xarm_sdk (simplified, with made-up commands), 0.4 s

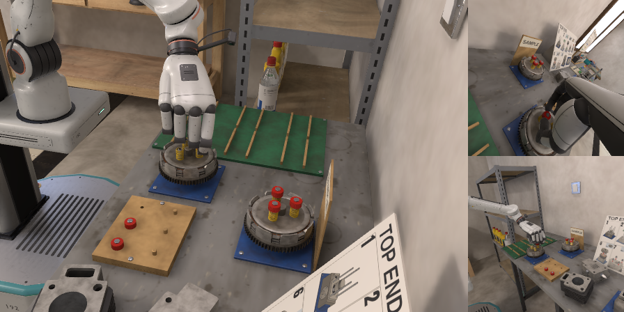R 625 -309 890, 1 -5 -100, 39 -92 5, 8, tips 25 46 155, 25 88 157, 9 61 105, -14 57 94, -30 56 84. Camera 804 -1033 1374, -12 82 -56, 98 17 5
arm.set_servo_cartesian([624.7, -308.7, 890.1, 176.9, 0.4, 22.7])
arm.set_gripper_position(47)
arm.move_thumb(24.9, 45.8, 154.9)
arm.move_index(25.1, 87.8, 156.5)
arm.move_middle(8.7, 61.5, 105.3)
arm.move_ring(-13.8, 56.9, 93.6)
arm.move_little(-30.5, 55.6, 84.3)

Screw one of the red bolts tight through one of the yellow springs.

arm.set_servo_cartesian([623.6, -310.3, 890.5, 177.1, -0.1, 23.5])
arm.set_gripper_position(48)
arm.move_thumb(24.3, 46.2, 154.8)
arm.move_index(25.1, 87.4, 156.6)
arm.move_middle(8.6, 61.6, 105.5)
arm.move_ring(-13.8, 56.9, 93.2)
arm.move_little(-30.2, 55.9, 84.2)
